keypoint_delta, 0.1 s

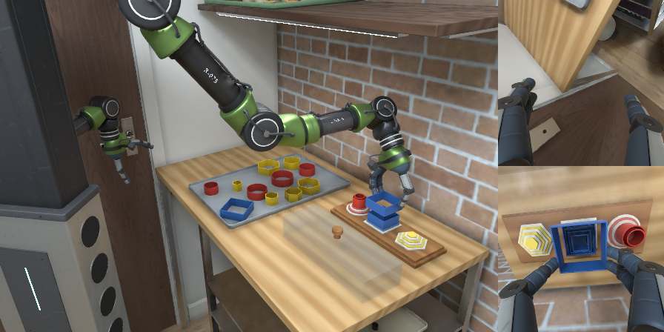R 366 578 982, 0 100 0, -50 0 87, 66, tips 0 -40 145, 12 43 146, -12 43 146. L -416 582 1289, 38 80 46, -42 60 -68, 126, tips 0 75 145, 12 -74 147, -12 -74 147. Base. Camera 682, -2 43 90, 100 4 0

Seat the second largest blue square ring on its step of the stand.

R502518499490500512505499487t500508499i500493499m500492499 B500500500
